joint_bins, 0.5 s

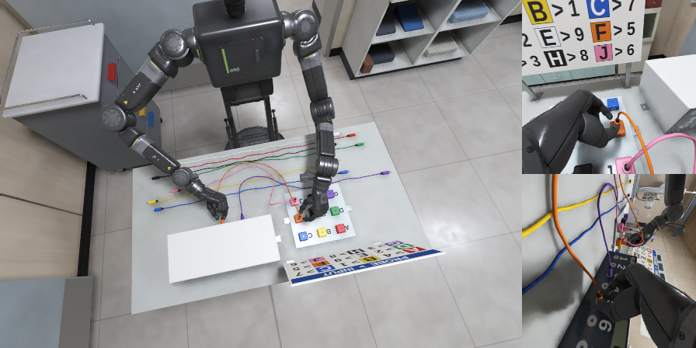R joints 62 57 -93 95 -2 -2 5, 552 -216 62, 84 -2 -55, 2 100 0, 5, tips 22 32 124, 16 60 125, 7 45 64, -10 43 56, -22 41 51. L joints 34 14 -21 80 29 -60 39, 611 113 72, 9 -52 -85, -99 -17 0, 5, tips 18 -34 123, 16 -64 125, 7 -45 64, -10 -43 56, -22 -42 51. Torso joints 350. Base. Camera 770 -48 1003, -36 3 -93, 19 98 -5

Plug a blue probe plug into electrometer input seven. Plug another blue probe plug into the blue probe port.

106 157 154 194 113 34 158 36 123 127 129 128 130 128 128 128 132 128 127 135 128 127 132 141 150 112 160 106 74 123 32 125 130 129 128 128 128 127 129 133 128 129 134 129 129 134 129 128 128 128
